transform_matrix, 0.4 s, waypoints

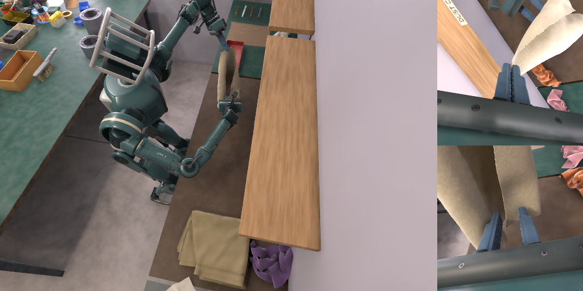R 453 173 978, -11 92 -37, 99 12 0, 26. L 415 224 1240, 54 -26 -80, -42 74 -53, 2. Base. Camera 543 -713 1929, -9 52 -85, 99 17 0
right matrix: -0.048 0.993 -0.111 0.453 0.367 0.121 0.922 0.173 0.929 0.004 -0.370 0.978; gripper: 0.026
left matrix: -0.730 -0.419 0.541 0.415 -0.619 0.741 -0.262 0.224 -0.291 -0.526 -0.799 1.240; gripper: 0.002
base: 0.000 0.000 0.000

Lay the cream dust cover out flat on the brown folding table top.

right matrix: -0.042 0.994 -0.104 0.451 0.375 0.112 0.920 0.179 0.926 0.000 -0.378 0.978
left matrix: -0.730 -0.419 0.541 0.415 -0.619 0.740 -0.262 0.224 -0.291 -0.526 -0.799 1.240; gripper: 0.005
